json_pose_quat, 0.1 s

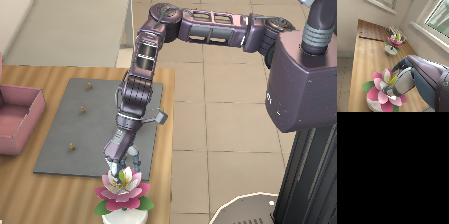R 535 109 177, -14 23 -96, 83 56 1, 28, tips 13 11 104, 13 67 105, 5 37 60, -9 34 53, -18 34 48. Base. Camera 592 783 1003, -17 -71 -68, -97 22 0
{"arm": {"position": [0.535, 0.109, 0.177], "rotation": [0.117, -0.463, -0.876, -0.067], "gripper": 0.028, "thumb": [0.013, 0.011, 0.104], "index": [0.013, 0.067, 0.105], "middle": [0.005, 0.037, 0.060], "ring": [-0.009, 0.034, 0.053], "little": [-0.018, 0.034, 0.048]}, "base": [0.000, 0.000, 0.000]}

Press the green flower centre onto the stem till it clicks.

{"arm": {"position": [0.527, 0.111, 0.175], "rotation": [0.163, -0.460, -0.868, -0.088], "middle": [0.005, 0.037, 0.061], "ring": [-0.008, 0.034, 0.055], "little": [-0.018, 0.033, 0.049]}}
